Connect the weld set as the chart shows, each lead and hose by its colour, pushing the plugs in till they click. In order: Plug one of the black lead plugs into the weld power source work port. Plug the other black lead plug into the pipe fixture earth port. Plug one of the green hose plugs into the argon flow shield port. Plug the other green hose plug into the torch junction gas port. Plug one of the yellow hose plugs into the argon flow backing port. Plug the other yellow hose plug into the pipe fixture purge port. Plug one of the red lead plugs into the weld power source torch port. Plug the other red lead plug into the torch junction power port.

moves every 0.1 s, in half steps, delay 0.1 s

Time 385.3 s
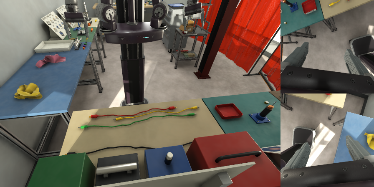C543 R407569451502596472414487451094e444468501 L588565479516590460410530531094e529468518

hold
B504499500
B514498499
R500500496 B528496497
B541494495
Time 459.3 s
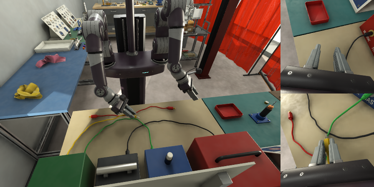C543 R491647364569570482470506405014e446547408 L582631387563574478468499405036e540526429

R461494443502536498500
R461496441502538500500
R461496439502538500500
R461498439504538498500
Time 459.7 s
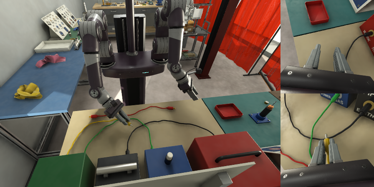C543 R482646350563569464443509418014e444547407 L582631387563574478468499405036e540526429

R461500439502538498500
R463502441502538500500
R465504445502536500500
R469504447502536498500
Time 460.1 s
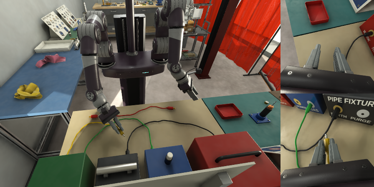C543 R474646337552569450423512438014e443549404 L582631387563574478468499405036e540526429

R471506447502538498500
R473508449502538500500
R477508454502538500500
R481508462502536500500
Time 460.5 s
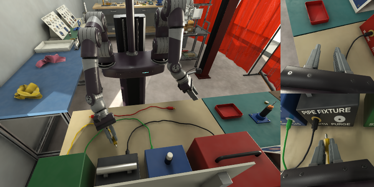C543 R468648326540570441411515458014e443552402 L582631387563574478468499405036e540526429

R487508470502532500500
R492508476502524500500
R496508482502516500500
R498504490
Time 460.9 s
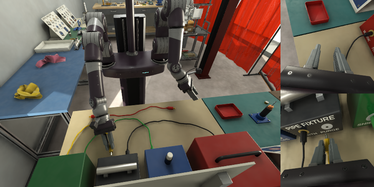C543 R464650317524571434403517483014e446557401 L582631387563574478468499405036e540526429

R500500498
hold
hold
hold
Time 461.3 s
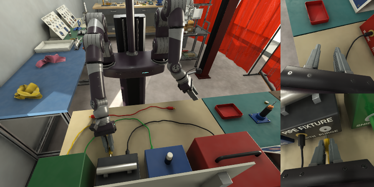C543 R464651316522571433402517486014e447558401 L582631387563574478468499405036e540526429

R500496498500502500500
R500496496
R502496494500502500500
R502496494500502500500
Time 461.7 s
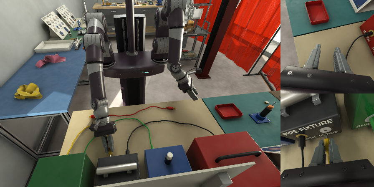C543 R464651315521571433402517487014e447558401 L582631387563574478468499405036e540526429

R500496494500502500500
R500496494500502500500
R500496492
R500498492
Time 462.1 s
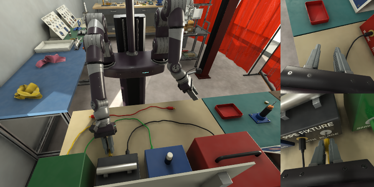C543 R464650313520572433402517489014e447559400 L582631387563574478468499405036e540526429

R500498492
R502498492
R502496490
R502496488
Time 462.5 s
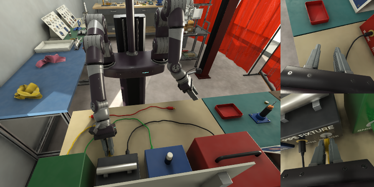C543 R465650311520572433402517489014e447559398 L582631387563574478468499405036e540526429

R502496486
R502496482
R502496484
R502496482
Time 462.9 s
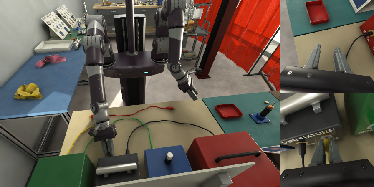C543 R465650310520572434402517489014e448559396 L581631387563574478468499405036e540526429

R502496478
R502496476
R502496476
hold
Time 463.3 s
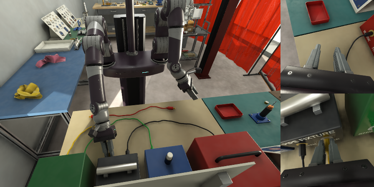C543 R465651308520573434402517489015e448559394 L581631387563574478468499405036e540526429

R502496488
R500496492
R500494498
R500494502
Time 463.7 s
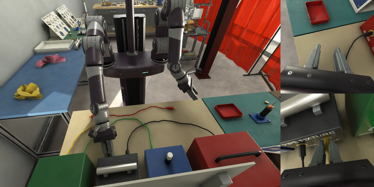C543 R465651308520573434402517489014e448559394 L581631387564574478468499405036e540526429

R500496506
hold
hold
hold
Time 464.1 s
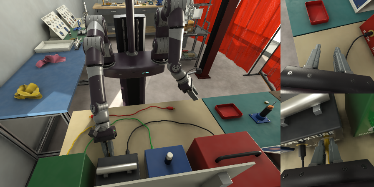C543 R465651309520572433402517489014e448560396 L582631387563574478468499405036e540526429

R500498502
hold
hold
hold
R500498504500500500521
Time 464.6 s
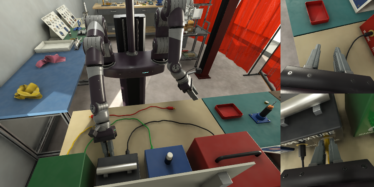C543 R465651309520572433402517489014e448560396 L582631387563574478468499405036e540526429

hold
hold
hold
R498496502 L498498502
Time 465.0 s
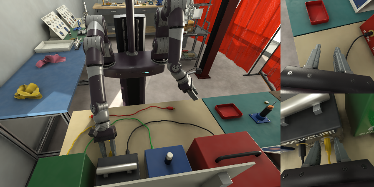C543 R465651309520572433402517489035e448560396 L582631387563574478468499405036e540526429

R496486516 L484502504500498500500
R493474534500502500500 L464504507500494500500
R487468544506506504500 L442508511500490500500
R481470548514512508500 L426514511500488500500
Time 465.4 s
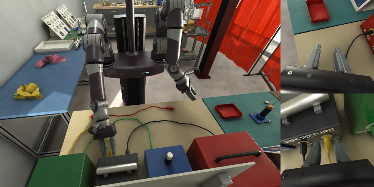C543 R464649311520572433402517489035e447557399 L579632387564574479469500405036e538526428

R477472552520518510500 L414522510500488500500
R475472556524524512500 L408526510500488500500
R469470561524526514500 L408530512500486502500
R465470567524528514500 L410536514502484502500
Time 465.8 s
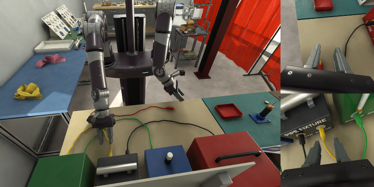C543 R460642322507580441401511503035e448546405 L561636389566573485478500402036e527529423

R461470573522530512500 L416546514502484502500
R459468575518532512500e501460536 L426556511500484502500
R455470577514534514500e501458532 L454556509500484502500e468530481
R453472577512534514500 L480550508500486504500e479542474
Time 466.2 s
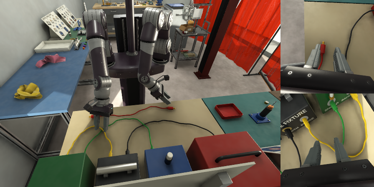C543 R451635337488588454403500525035e449537414 L543645392568573493490500401036e513538416

R453474575506536512500 L496532504
R453480573500536512500 L498512502500498502500
R453484567496536512500 L500500504
R457490559492534512500
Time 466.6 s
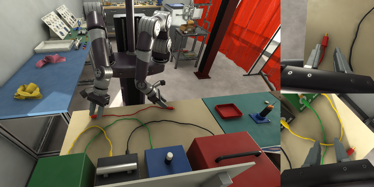C543 R442631351472588462412492546035e448532423 L540652392567574498496500400036e510544412

R461496545486534510500
R467502535482532510500
R474508523480530510500
R480512516480526510500
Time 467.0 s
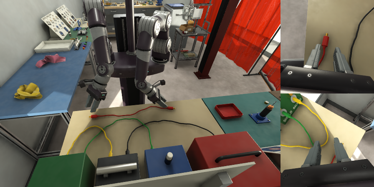C543 R433630363456582463428492569035e448529426 L540652392567574498496500400036e511544413

R486512508482520508500
R492510504484514506500
R498506502490508502500
R500500502
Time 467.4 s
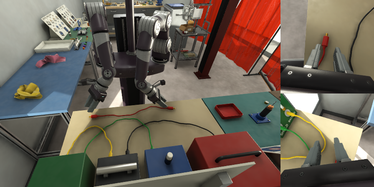C543 R429633365446574460440499580035e450533425 L540652392567574498496500400036e511544413

hold
hold
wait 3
R502500502 L502500502
hold
